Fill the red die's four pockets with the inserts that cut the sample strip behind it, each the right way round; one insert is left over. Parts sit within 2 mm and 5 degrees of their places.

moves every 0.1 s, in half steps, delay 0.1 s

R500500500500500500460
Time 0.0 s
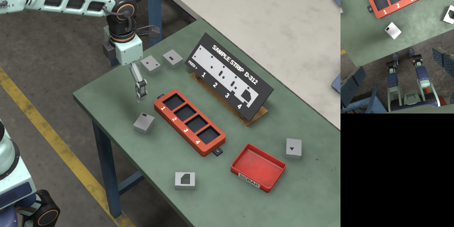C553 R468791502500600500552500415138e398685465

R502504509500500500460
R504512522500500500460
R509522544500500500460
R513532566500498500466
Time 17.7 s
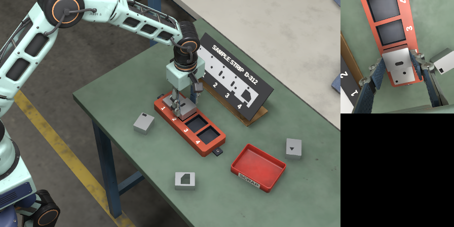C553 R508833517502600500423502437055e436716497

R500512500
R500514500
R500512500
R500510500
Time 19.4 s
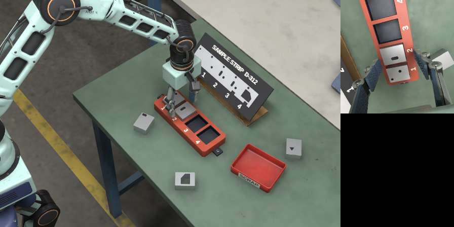C553 R504829516502600500426502433074e434714496

R393482477500460503500
R395506476500460503500
R413524480497466502500
R445534488497478502500
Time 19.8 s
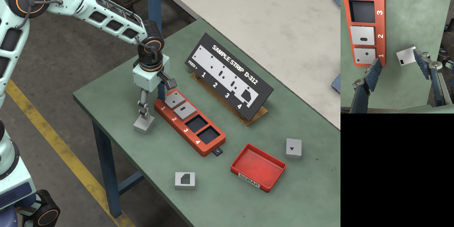C553 R480828510502600501450501413074e419699488

R473532495
R490520497
hold
hold
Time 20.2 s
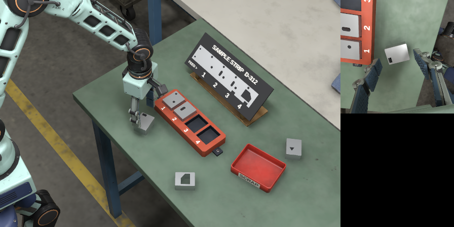C553 R477832509501600500454500411074e420699489

hold
R500518500
R500536500501500502500
R500544500
R501540502
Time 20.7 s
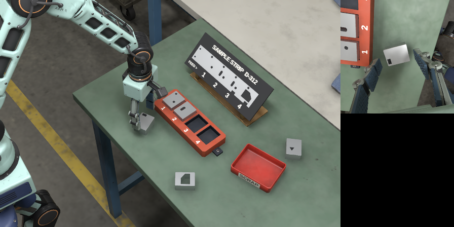C553 R477837509500600500454500411074e424702490

R500524500
hold
hold
hold
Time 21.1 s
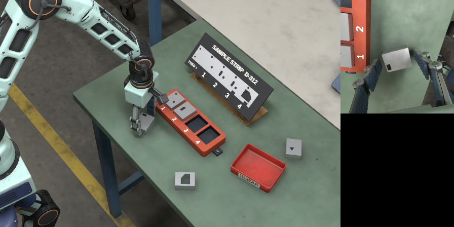C553 R477842509500600500453500411074e425704491

R500500500500500500460
R500500500500500500460
R500500500500500500460
R500500500500500500460
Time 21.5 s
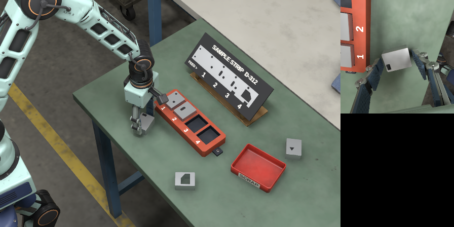C553 R477842509500600500453500411061e425704491

R500500500500500500460
R500500500500500500490
R500500500500500500490
R500500500500500500490
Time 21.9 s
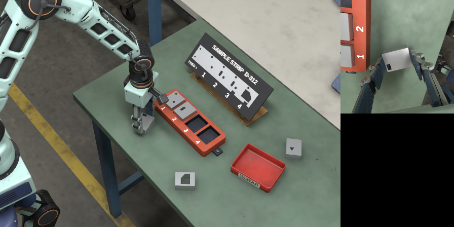C553 R477842509500600501453500411055e425704491

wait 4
R500484500
R503468500500496500500
R510448500500474500500
R517436499500452500500e483478478
